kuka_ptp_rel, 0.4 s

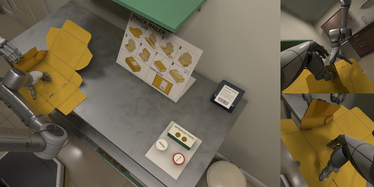R joints 33 30 -77 115 10 -75 68, 460 5 874, -10 0 -99, 91 40 -9, 104, tips 9 -10 133, 25 111 135, 7 114 135, -11 113 131. L joints 51 68 -101 113 32 33 17, 464 126 996, 8 -67 -73, -9 73 -68, 64, tips 12 -10 134, 25 -91 135, 6 -91 135, -11 -91 131. Torso joints 871. Base. Camera 278 -821 1872, 41 33 -85, 62 -78 0

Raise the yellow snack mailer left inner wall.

R: PTP_REL {A1 -0.03, A2 0.02, A3 -0.01, A4 0.06, A5 -0.05, A6 -0.03, A7 0.02}
R: SET_middle({middle_x 0.4, middle_y -1.0, middle_z 0.7})
L: PTP_REL {A1 -1.30, A2 -2.19, A3 1.99, A4 0.74, A5 1.19, A6 -3.16, A7 -1.43}
L: GRIP(61.2)
L: SET_thumb({thumb_x -0.8, thumb_y -1.3, thumb_z -0.1})
